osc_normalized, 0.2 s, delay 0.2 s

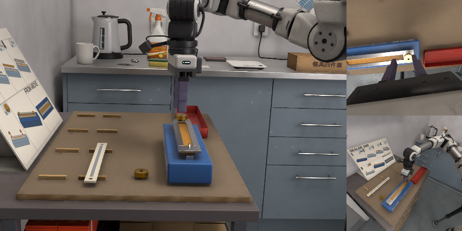R 581 233 115, 0 1 -100, 42 -91 -1, 40. Base. Camera 316 1296 349, 25 -94 -23, -96 -26 4

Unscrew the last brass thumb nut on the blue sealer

[0.002, -0.003, 0.001, 0.008, -0.007, -0.007, 0.27, 0.000, 0.000, 0.000]
